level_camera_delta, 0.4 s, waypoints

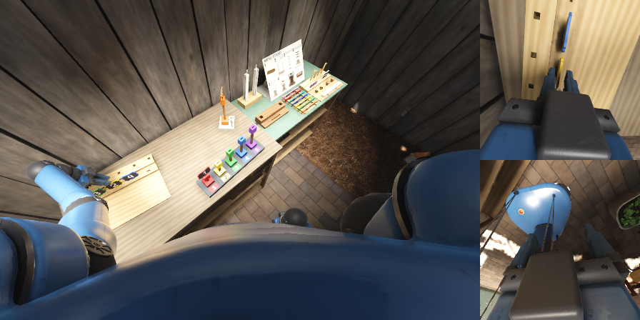R 186 793 82, 0 100 1, 99 0 14, 94. L -663 746 288, 29 94 19, 55 0 -84, 21. Base. Camera 1648, 0 88 48, 100 0 0

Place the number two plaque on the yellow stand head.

R500500500 L501535500500500501500 B500500500
